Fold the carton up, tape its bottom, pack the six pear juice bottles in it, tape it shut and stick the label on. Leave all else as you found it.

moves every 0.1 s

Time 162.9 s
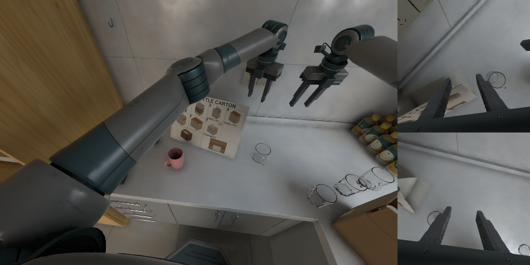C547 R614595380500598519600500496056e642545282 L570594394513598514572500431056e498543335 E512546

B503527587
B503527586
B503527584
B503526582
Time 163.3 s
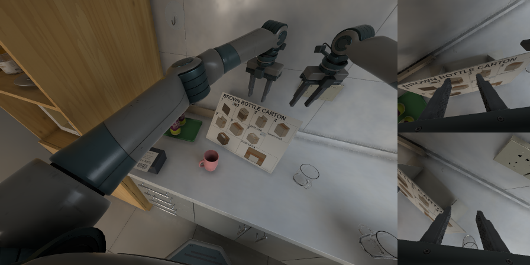C547 R614595380500598518600500496056e642545282 L570595394513598513572500431056e497543335 E512546

B503524578
B503523574
B503522570
B502520565
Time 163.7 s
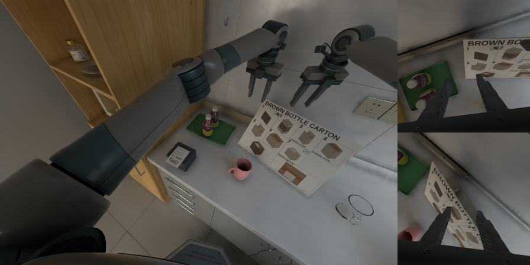C547 R614595380501598519600500496056e641545283 L570595394513598513572500431056e497543335 E512546

B502518559
B502517553
B502515546
B502512539
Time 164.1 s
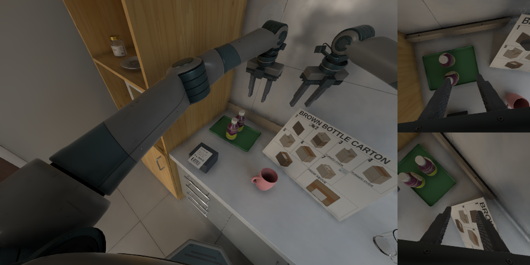C547 R614595380501598519600500496056e641545285 L570594394513598513572500431056e496543335 E512546

B502509532
R500499498501500500500 B501507524
B501505516
B501503508
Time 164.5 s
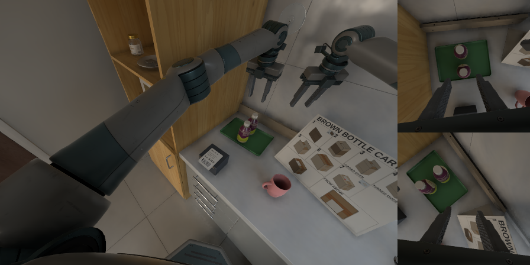C547 R614595380501598519600500496056e640546286 L570594394513598514572500431056e494543335 E512546

R499498499
hold
hold
hold
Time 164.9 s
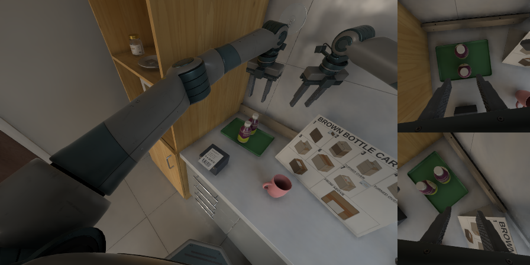C547 R614595380501598519600500496056e639546287 L570594395513598514572500431056e493543336 E512546

hold
L498512499
L499527500500501500500
L501552501
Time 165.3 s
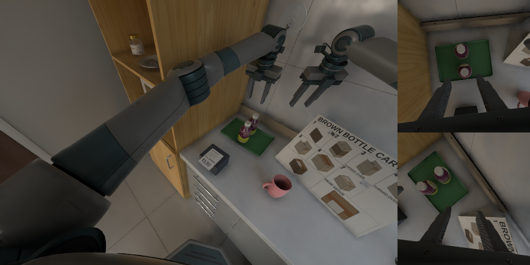C547 R614595380501598519600500496056e639546287 L570599395513598514572500430056e493545336 E512546

L502569503500502499500
R499499499 L501568503500502499500
L500555502
L499533500
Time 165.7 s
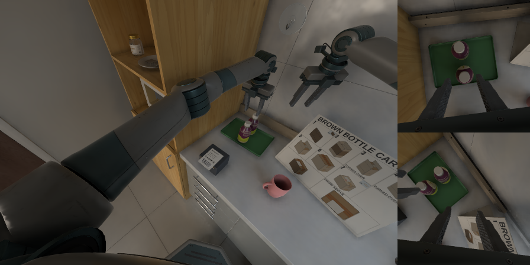C547 R614595380501598519600500496056e639546287 L571619396513598513571500429056e494557335 E512546

hold
L498505498
hold
hold
hold
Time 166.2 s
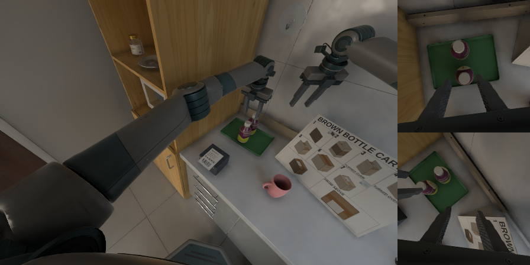C547 R614595380501598519600500496056e639546287 L571621397514598513570500429056e494559335 E512546

hold
hold
L497498498
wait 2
L497499498
hold
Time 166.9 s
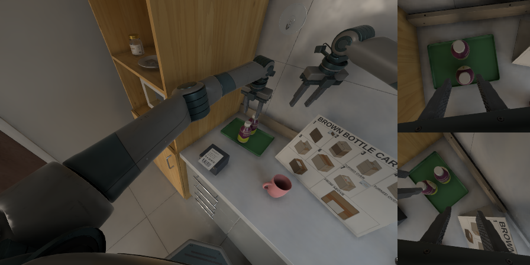C547 R614595380501598519600500496056e639546287 L571621397514598513570500429056e494559335 E512546

hold
hold
L498504498
L498511498
L498523498
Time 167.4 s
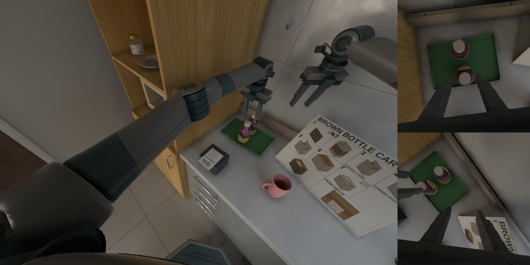C547 R614595380501598519600500496056e639546287 L571623397514598513570500429056e494560335 E512546

L498532497
L497539497
L497540497
L497533498
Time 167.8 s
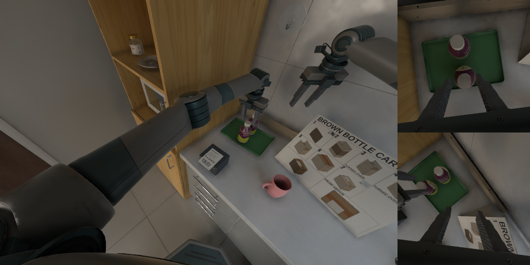C547 R614595380501598519600500496056e639546287 L571635396513598513570500429056e494566334 E512546

L498524498
L498514498
L498506497501501500460
L498501497501501500460
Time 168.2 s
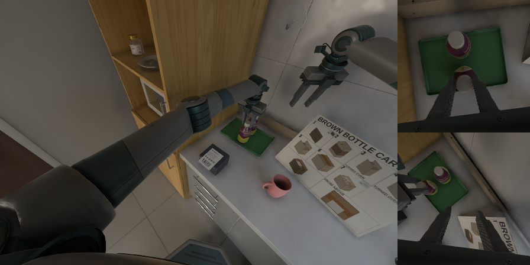C547 R614595380501598519600500496056e639546287 L571640396513598513570500429032e495569333 E512546

L498499497501500500462
hold
R498500500 L498497498
R493505506 L498486498e503489500
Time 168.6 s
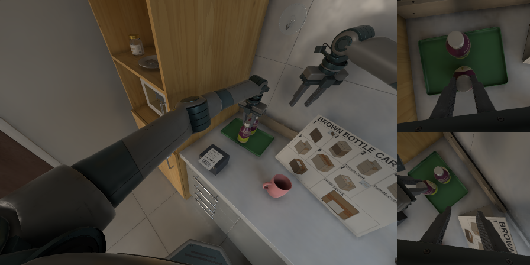C547 R614595380501598519600500496056e639546287 L571640396513598514570501429032e495570333 E512546

R485512514 L497471498
R473523528 L494453494500500499500
R463531540500501500500 L489442488
R460534542 L480450479
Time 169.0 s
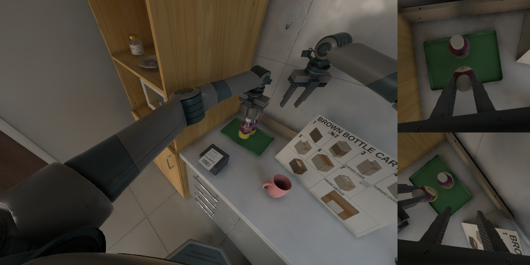C547 R606602389500598519600501496056e632548294 L569628395514598514570500429032e490565337 E512546

R463532540 L473465470
R467528535501501499500 L467479463
R468529535 L466487460e451508517
R463532540501501499500 L468490462e457506513
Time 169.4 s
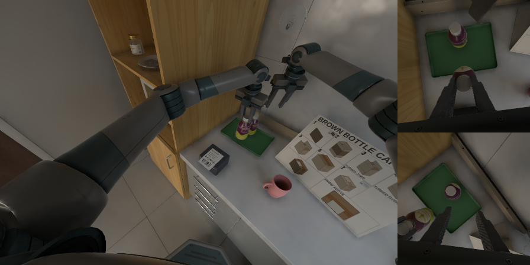C547 R597611401501598519600500495056e620552304 L561621385514598514570500429032e474565343 E512546

R462534541 L474493469
R466529536 L482496480
R476520526
R487511513501501500500
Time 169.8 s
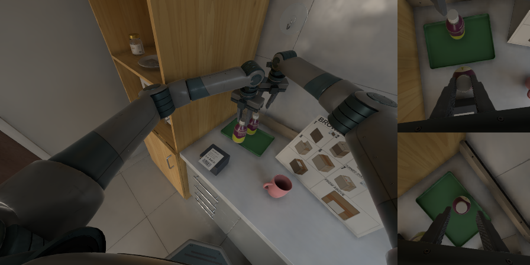C547 R588620412501598518600500494056e603556314 L556620379514598514570500429032e466566345 E512546

hold
hold
hold
hold
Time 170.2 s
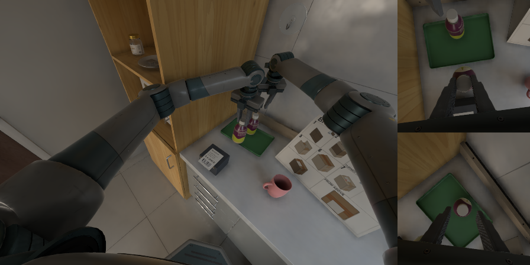C547 R587621413501598519600500494056e600557315 L556620379514598514570500429032e465566345 E512546

hold
hold
hold
R499498498 L501498499
hold
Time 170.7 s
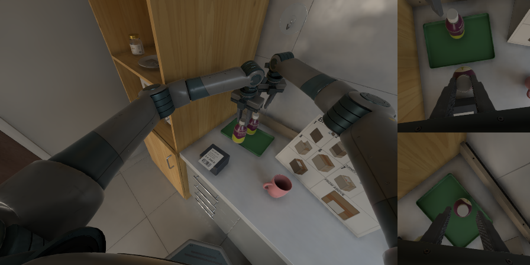C547 R587621413501598519600500494056e600557315 L556620379514598514570500429032e465566345 E512546

hold
hold
hold
R498504498
R498511498
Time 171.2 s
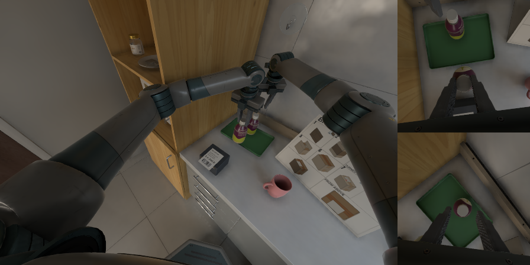C547 R587621413501598519600500494056e600557315 L556620379514598514570500429032e466566345 E512546

R498523498
R498532498
R498538498
R498539497e489519502
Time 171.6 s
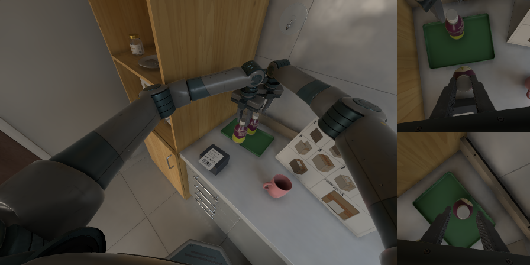C547 R587630413501598519600500494056e599562315 L556620379514598514570500429032e466566345 E512546

R498533498
R499524497
R499513498
R499506498500500499460
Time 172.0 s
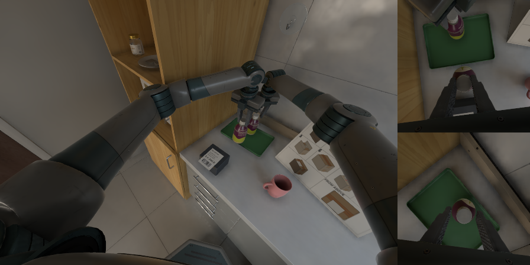C547 R586639413501598519600500494056e598566315 L556620379514598514570500429032e466566345 E512546

R499501498500500499460
R498500498500500500462
hold
R499498498
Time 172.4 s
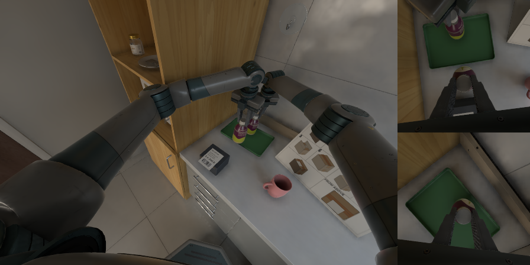C547 R587640413501598519600500494032e597566316 L556620379514598514570500429032e466566345 E512546

R499489498
R499477497 L499497499500501500500
R500456493501497500500 L500492496500504500500
R502439486501493500500 L501485491500507500500
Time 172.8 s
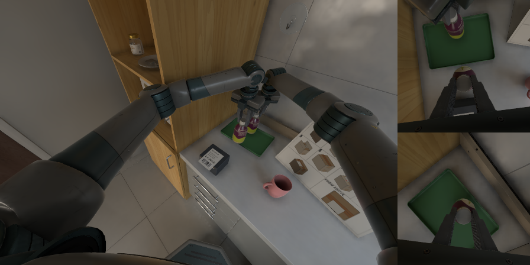C547 R586636413501598518600500494032e599564315 L556620378514598513570500428032e466566345 E512546

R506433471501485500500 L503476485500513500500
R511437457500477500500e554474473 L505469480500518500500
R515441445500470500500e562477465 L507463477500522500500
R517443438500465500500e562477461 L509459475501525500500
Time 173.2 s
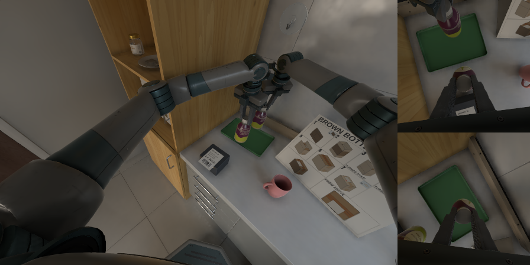C547 R589617403498598519599500514032e615555307 L558612374516598511557500418032e466562345 E512546

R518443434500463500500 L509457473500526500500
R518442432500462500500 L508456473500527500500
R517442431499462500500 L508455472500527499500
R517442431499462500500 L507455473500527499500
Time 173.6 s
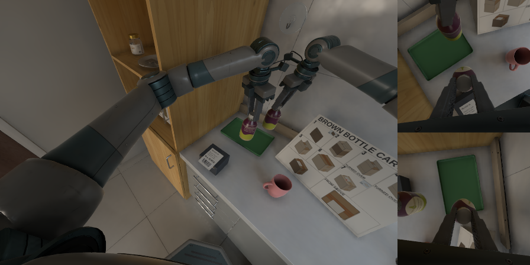C547 R595600383491598517586499550032e633549294 L560600366518598506532500405032e467555346 E512546

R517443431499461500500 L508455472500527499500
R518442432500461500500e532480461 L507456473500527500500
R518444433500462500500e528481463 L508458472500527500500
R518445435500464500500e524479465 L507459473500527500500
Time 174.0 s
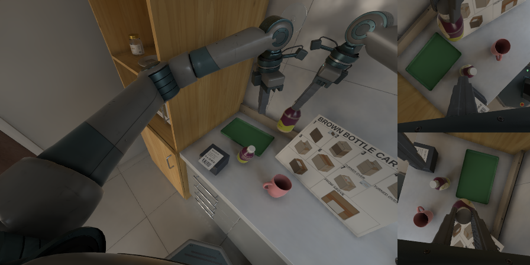C547 R601583363485598512560500580032e644543281 L563587358519598501504500400000e471548345 E512546

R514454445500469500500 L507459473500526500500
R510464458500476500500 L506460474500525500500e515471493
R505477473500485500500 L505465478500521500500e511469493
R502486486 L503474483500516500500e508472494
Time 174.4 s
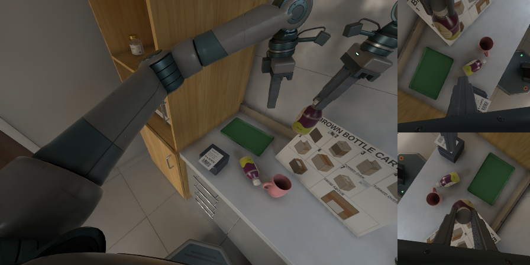C547 R604572349482598507535499594032e649539273 L566575351519598496477500403000e474540344 E512546

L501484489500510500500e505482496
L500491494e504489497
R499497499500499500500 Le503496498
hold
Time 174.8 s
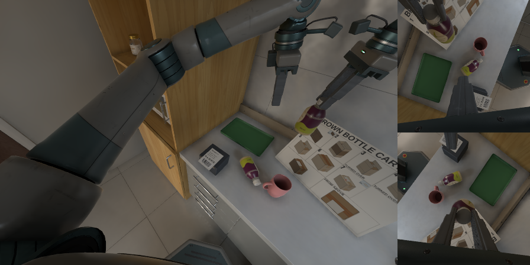C547 R605571348482598506532500595032e649538272 L567571348518598494469500405000e475534342 E512546

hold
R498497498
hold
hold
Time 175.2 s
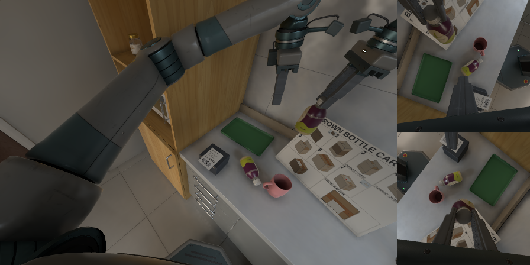C547 R605570347482598506532500595032e649538272 L567570348518598494468500405000e475534342 E512546

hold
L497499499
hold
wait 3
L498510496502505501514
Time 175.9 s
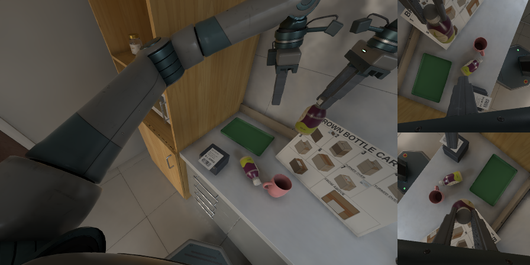C547 R605570347482598506532500595032e649538272 L566570348518598494469500405000e475534343 E512546

L498524494504509503524
L498548490507518507500
L498567487511524510517
L498582484513530512500e516535498
